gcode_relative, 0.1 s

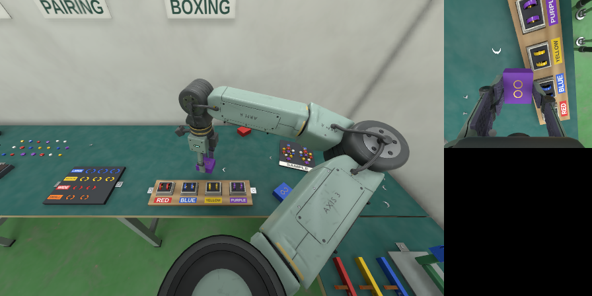R 578 59 95, 1 0 -100, -96 28 -1, 47. Base. Head 0 45. Camera 237 0 507, 71 0 -71, 0 -100 0

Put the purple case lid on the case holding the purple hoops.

G91 G1 X-12.2 Y-23.7 Z-0.3 A-0.2 B0.0 C3.3 S45.3
